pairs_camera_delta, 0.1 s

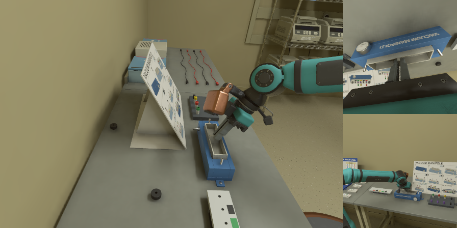R 150 68 664, -53 72 43, 1 52 -85, 5. Base. Camera 468, 6 -85 -52

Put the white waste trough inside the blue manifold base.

position x=-1 y=+6 z=+3 grip=-5 | base forward=+0 left=+0 turn_left=+0.0
